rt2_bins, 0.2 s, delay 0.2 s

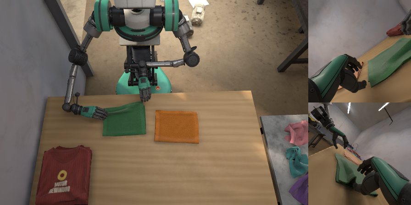R 564 -233 844, 12 66 -74, 10 73 68, 39, tips 15 20 124, 21 74 125, 4 74 126, -12 74 122, -27 77 110. L 462 20 860, 64 5 -77, -77 -8 -64, 39, tips 15 -20 124, 21 -74 125, 4 -74 126, -13 -74 122, -28 -76 109. Base. Camera 1066 82 2176, -40 1 -92, 2 100 0

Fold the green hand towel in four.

0 128 133 128 128 128 128 151 128 128 128 128 128 128 128 128 128 128 128 128 128 128 128 128 128 128 128 128 128 153 128 128 128 128 128 128 128 128 128 128 128 128 128 128 128 128 128 128
